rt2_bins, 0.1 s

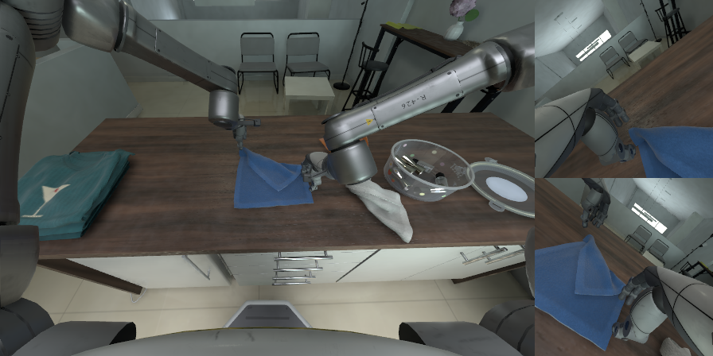R 518 -138 926, 7 4 -100, 99 12 8, 42, tips 14 22 134, 25 80 136, 6 80 135, -11 80 131. L 700 100 948, 8 0 -100, -100 -3 -8, 42, tips 14 -22 134, 25 -80 135, 6 -80 135, -11 -80 131. Base. Head 0 49. Camera 135 -1 1378, 66 0 -75, 0 -100 0

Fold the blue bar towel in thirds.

0 127 129 127 128 128 128 151 128 128 128 128 128 128 128 128 128 128 128 128 113 128 128 127 128 128 152 128 128 128 128 128 128 128 128 128 128 128 128 128 128 128 128 128
